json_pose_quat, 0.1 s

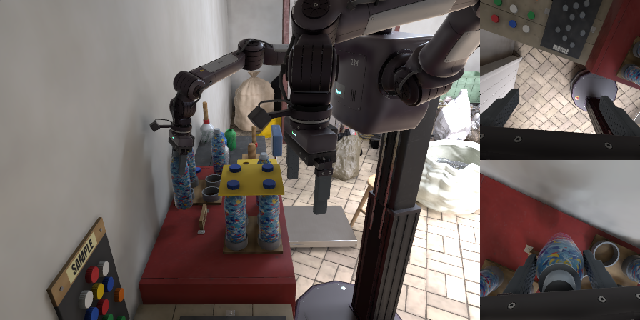R 676 -117 1118, 19 5 -98, 27 -96 0, 62. L 455 429 1308, 0 0 -100, 0 -100 0, 110. Base. Camera 665 882 1602, -18 -88 -43, -97 22 -4
{"right": {"position": [0.676, -0.117, 1.118], "rotation": [0.012, -0.986, -0.134, -0.098], "gripper": 0.062}, "left": {"position": [0.455, 0.429, 1.308], "rotation": [0.001, 1.000, 0.000, -0.001], "gripper": 0.110}, "base": [0.000, 0.000, 0.000]}

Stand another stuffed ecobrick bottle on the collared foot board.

{"right": {"position": [0.673, -0.150, 1.134], "rotation": [0.013, -0.986, -0.134, -0.098], "gripper": 0.050}}
